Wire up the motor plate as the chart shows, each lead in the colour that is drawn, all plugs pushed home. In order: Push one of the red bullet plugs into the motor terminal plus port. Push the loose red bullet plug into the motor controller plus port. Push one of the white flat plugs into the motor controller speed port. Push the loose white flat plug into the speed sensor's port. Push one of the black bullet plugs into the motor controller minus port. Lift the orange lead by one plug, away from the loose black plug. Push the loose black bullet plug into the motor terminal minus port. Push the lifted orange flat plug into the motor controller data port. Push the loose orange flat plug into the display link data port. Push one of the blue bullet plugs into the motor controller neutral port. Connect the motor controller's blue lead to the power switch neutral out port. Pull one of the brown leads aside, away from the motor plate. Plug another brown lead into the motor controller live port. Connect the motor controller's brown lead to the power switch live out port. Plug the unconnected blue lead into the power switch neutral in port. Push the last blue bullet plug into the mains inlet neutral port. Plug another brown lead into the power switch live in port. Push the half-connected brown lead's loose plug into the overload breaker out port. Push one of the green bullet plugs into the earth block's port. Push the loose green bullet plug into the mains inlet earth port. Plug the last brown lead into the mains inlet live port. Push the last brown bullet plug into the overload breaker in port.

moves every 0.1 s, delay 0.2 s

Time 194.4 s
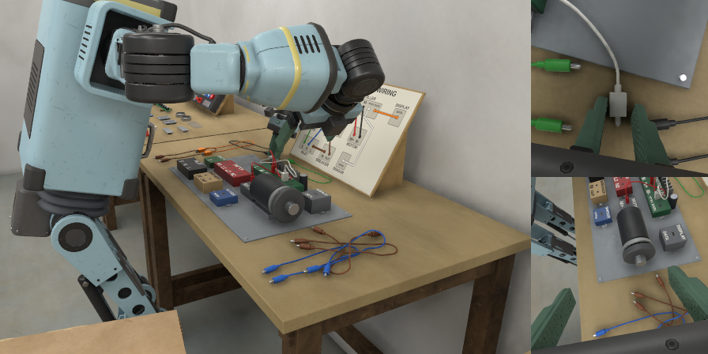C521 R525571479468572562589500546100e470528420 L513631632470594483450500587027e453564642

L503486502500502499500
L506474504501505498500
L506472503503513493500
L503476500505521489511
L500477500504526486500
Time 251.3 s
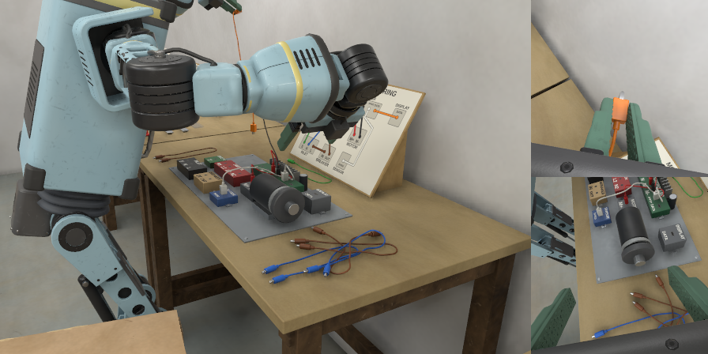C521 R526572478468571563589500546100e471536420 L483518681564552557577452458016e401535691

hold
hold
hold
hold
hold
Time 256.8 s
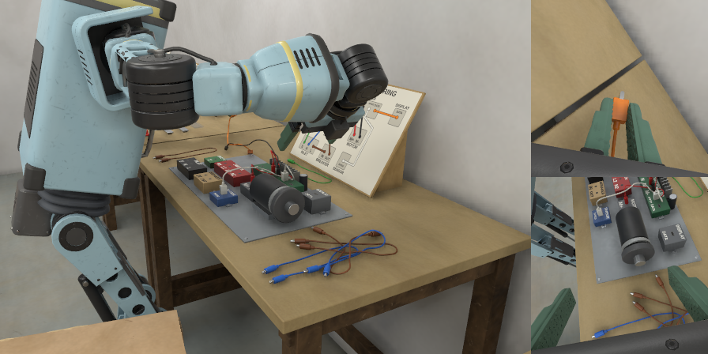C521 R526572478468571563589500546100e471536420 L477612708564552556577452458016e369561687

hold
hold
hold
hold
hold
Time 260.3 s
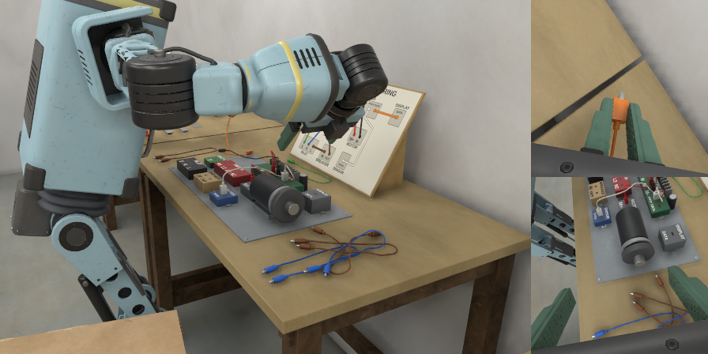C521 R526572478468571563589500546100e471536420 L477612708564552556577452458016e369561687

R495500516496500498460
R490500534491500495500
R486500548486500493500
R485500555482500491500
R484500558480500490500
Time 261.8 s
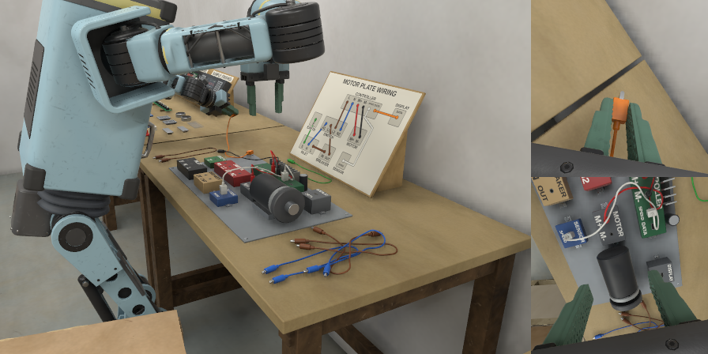C521 R505574551503600494589500545060e520520474 L477612708564552557577452458016e369560687

R483509558
R483510558504500502500
R483511559507500504500
R484513558511500505500e492512539
R484515558514501506500
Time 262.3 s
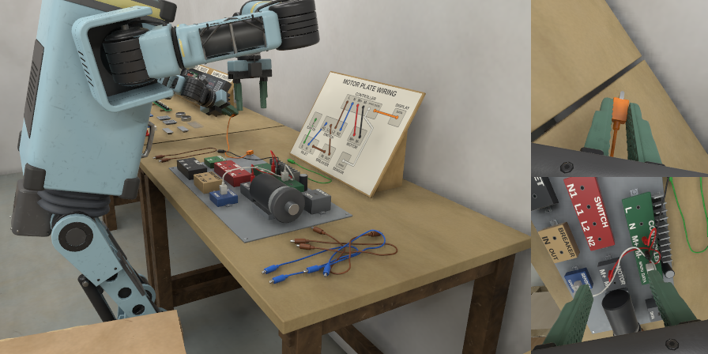C521 R495579583504600491590500544060e521519513 L477612708564552557577452458016e369560687

R484517557516501507500
R484518557517500508500
R485521556518500508500
R485523555518500508500
R486525552517500508500
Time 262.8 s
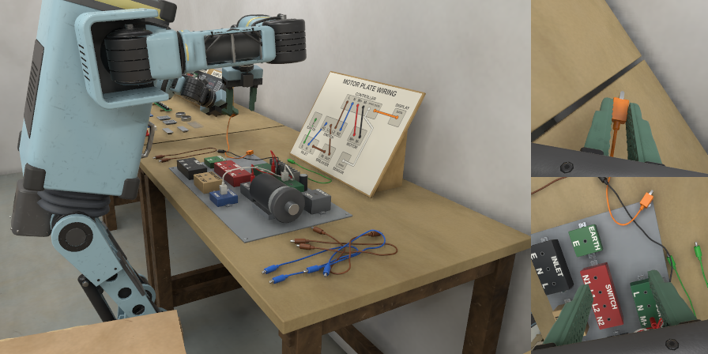C521 R486588614492598517590500543060e517529531 L477612708564552557577452458016e369560687

R488527549516500507500
R490525541513500506500
R493521531510500504500
R497514518507501502500
hold
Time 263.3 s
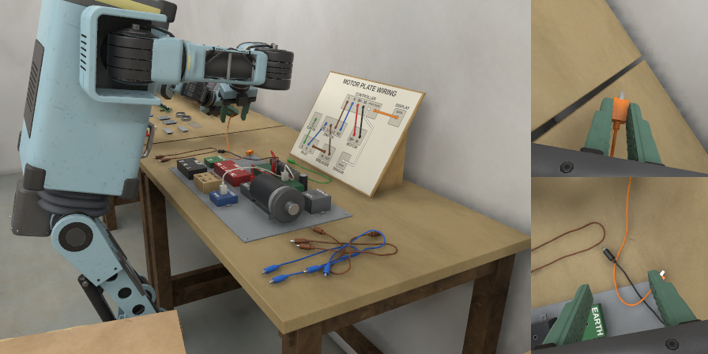C521 R478601640479589541590501544060e510546542 L477612708564552556577452458016e369560687

R502501500501500500500
hold
R501500500500500500473
R494501502504497502500
R484502505510492505500
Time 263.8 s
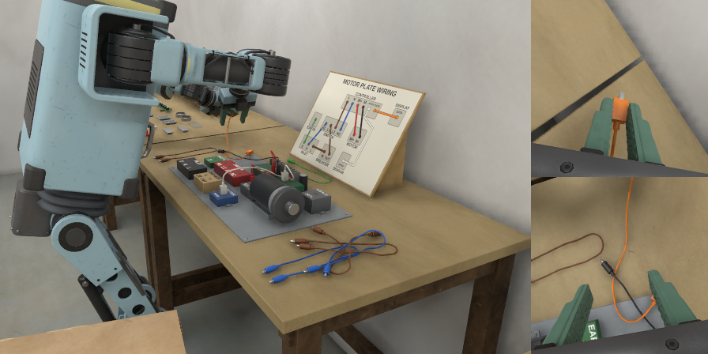C521 R478603643478587545590500543060e508550543 L477612708564552556577452458016e369560687

R482511505515488509500
R486521505518485512500
R491531504517485513500
R494537505515487512500
R494536505511491508500
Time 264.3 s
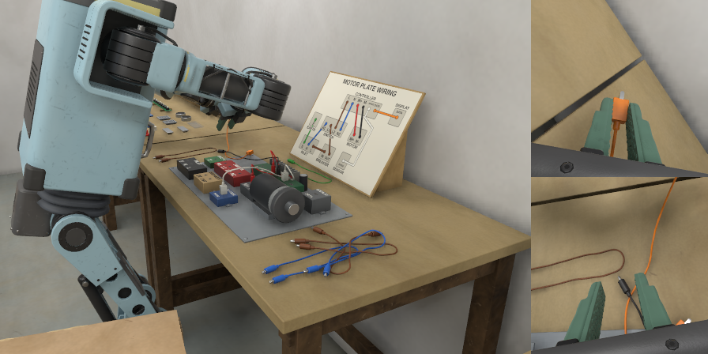C521 R471610645457570557580501560033e507562539 L477612708564552556577452458016e369560687

R493531505
R495520504502499500500
R498509502
R500502500500500500500
hold
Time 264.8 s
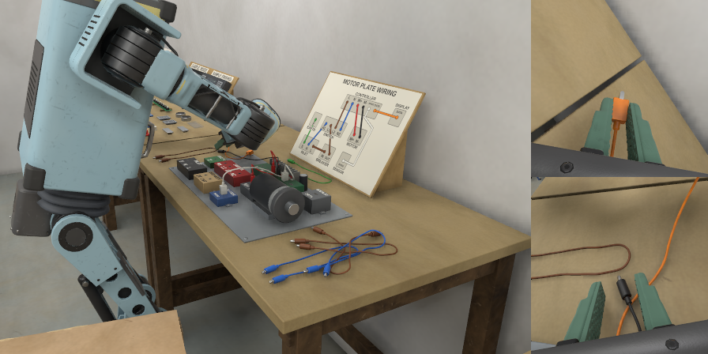C521 R468625648444558560573500568033e497580539 L477612708564552556577452458016e369560687

hold
R500501501498500499500
R500503502496500496500
R499504503494499495490
R498505503495499496500
R498505502
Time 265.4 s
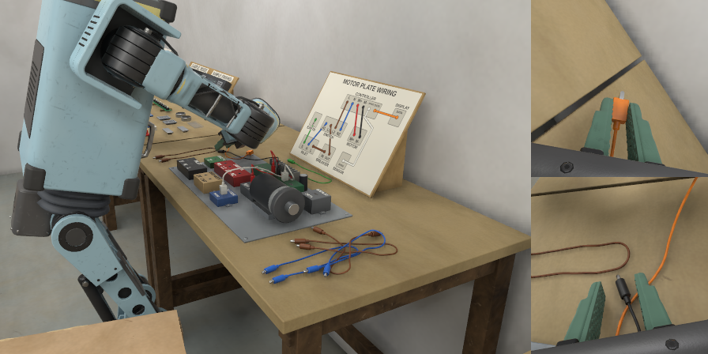C521 R468626648446561558573500568033e496578540 L477612708564552557577452458016e369560687

R499506501499500498500
R498505502
R499505502499500499500
R500506500
R500506500
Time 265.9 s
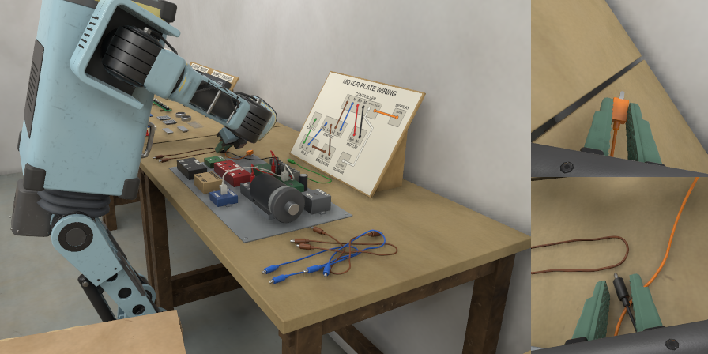C521 R467629649448566554572500569023e495577544 L477612708564552556577452458016e369560687

R500500500
hold
hold
hold
hold
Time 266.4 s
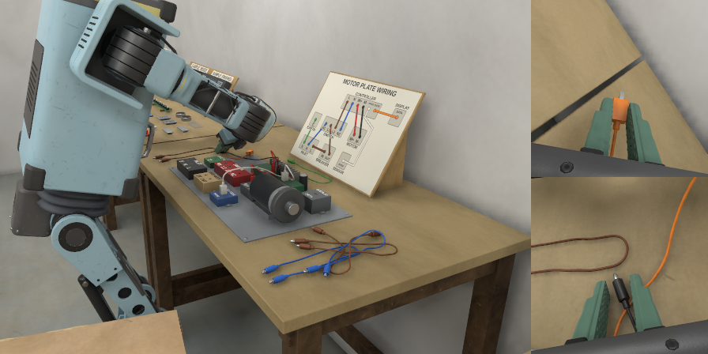C521 R467630649448566554572500569023e494577544 L477612708564552556577452458016e369560687

hold
R500500500500500500477
hold
hold
hold
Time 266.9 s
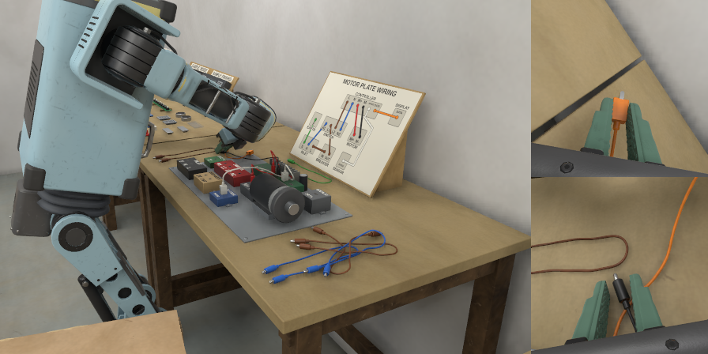C521 R467630649448566554572500569023e494577544 L477612708564552556577452458016e369560687

hold
hold
R500493500
R501486500500501500500
R507481502500507500500
R513480504500513500500
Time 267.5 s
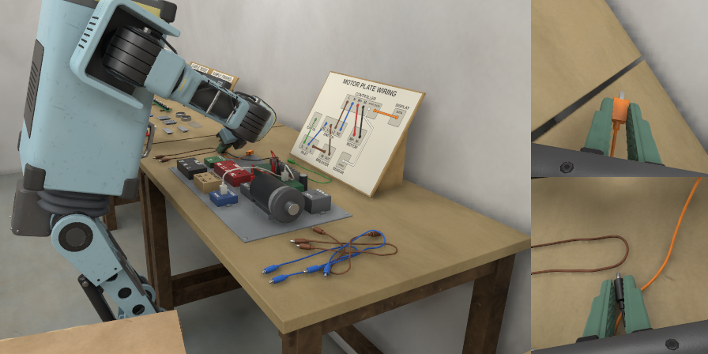C521 R467629649448566554572500569011e495576544 L477612708564552556577452458016e369560687

R523483508500516500500
R533487513500516501500
R541492514500516500500
R543497513500517500500 L500499500
R540499510500517500500 L499493499
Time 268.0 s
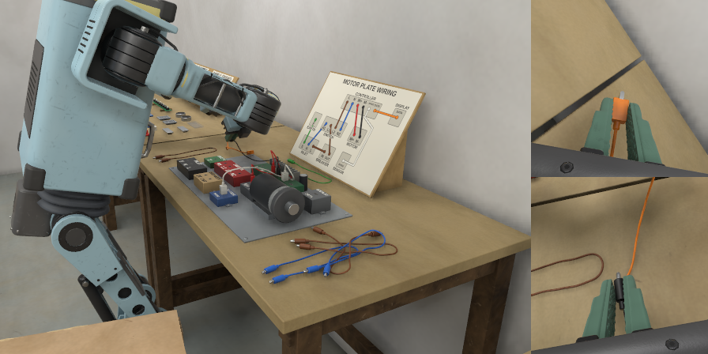C521 R477619653461566564586501551011e501570542 L477612708564552557577452458016e369560687

R534500506500517500500 L498484499
R524500502500517499500 L496472498
R514500501500515499500 L495462497
R506500500500509500500 L494454495
R501500500500504500500 L493452492
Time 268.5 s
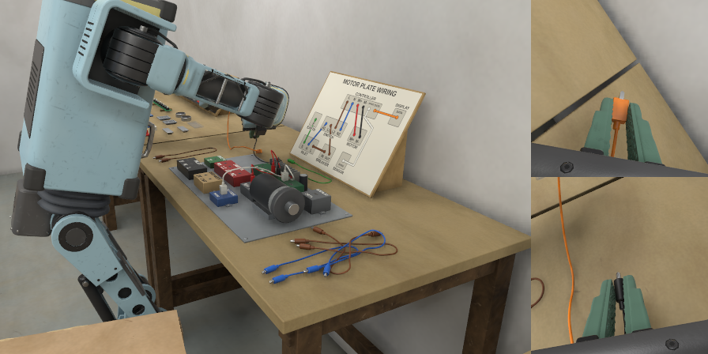C521 R497618658483566573598501522011e503567542 L476605708564552556577452458016e367556688

R500500500 L492450490
L491449489
L490449488
L490449486
L491451485
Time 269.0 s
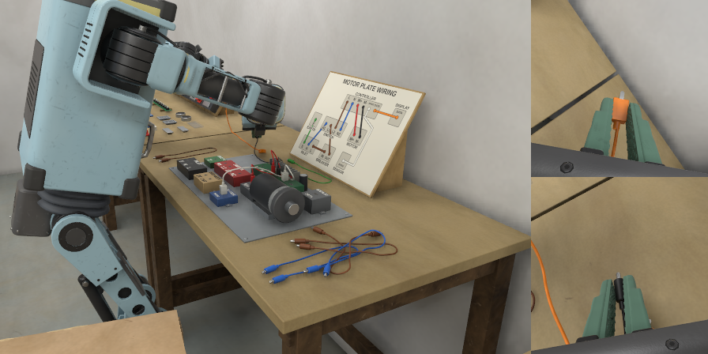C521 R498618658490566574599500513011e504566541 L472579703564552556577452458016e361545689

L493455485
L494462485
L495469486499499499500
L497479490
L498488493500500500500
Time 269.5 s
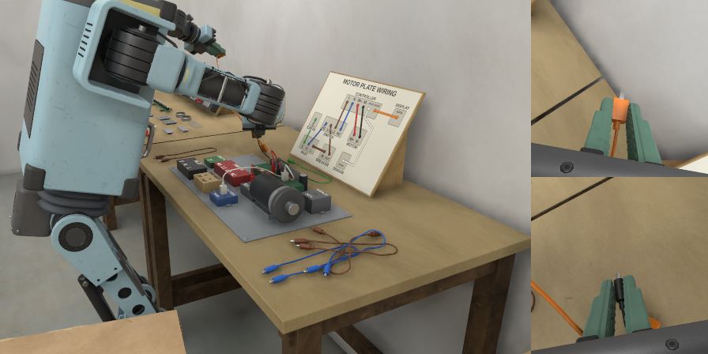C521 R498618658490566574599500513011e504566541 L467554695564553556577452457016e360539690

L499495497
L500498499
hold
hold
hold
